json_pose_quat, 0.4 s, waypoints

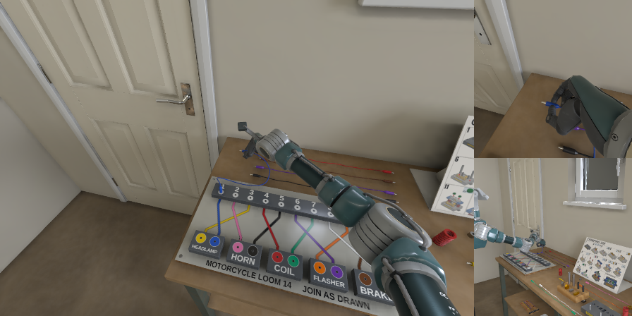R 708 128 901, 7 50 -86, 100 -8 3, 0, tips 18 35 107, 19 54 108, 6 45 63, -10 43 55, -22 42 51. Base. Camera 135 18 1431, 70 18 -69, 24 -97 0
{"arm": {"position": [0.708, 0.128, 0.901], "rotation": [0.167, -0.705, -0.658, -0.205], "gripper": 0.000, "thumb": [0.018, 0.035, 0.107], "index": [0.019, 0.054, 0.108], "middle": [0.006, 0.045, 0.063], "ring": [-0.010, 0.043, 0.055], "little": [-0.022, 0.042, 0.051]}, "base": [0.000, 0.000, 0.000]}

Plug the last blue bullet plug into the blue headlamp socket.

{"arm": {"position": [0.686, 0.128, 1.011], "rotation": [0.087, -0.566, -0.805, -0.155], "thumb": [0.018, 0.041, 0.104], "index": [0.020, 0.048, 0.105], "ring": [-0.011, 0.043, 0.055], "little": [-0.022, 0.042, 0.050]}}
